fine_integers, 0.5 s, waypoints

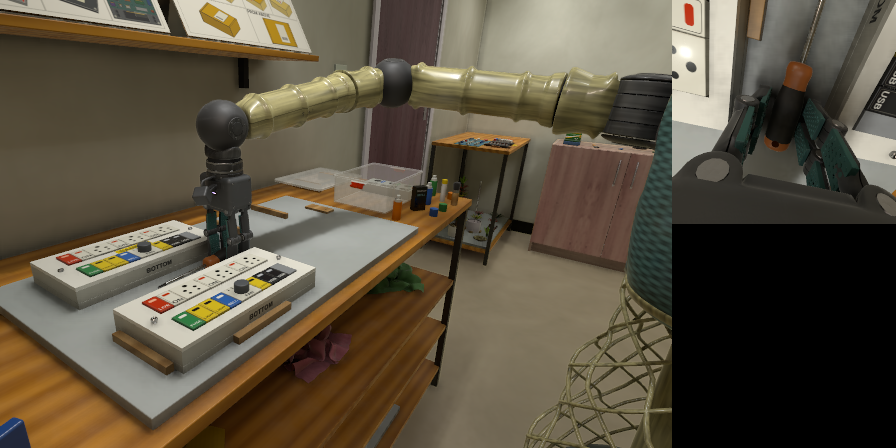R 844 -344 822, -1 0 -100, 65 -76 0, 39. Base. Camera 841 389 1138, -26 -91 -34, -97 25 5
84398,-34381,82241,29459,10874,-159,3889,0,0,0

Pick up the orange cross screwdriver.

84440,-34402,81789,29454,10877,-140,0,0,1,-1
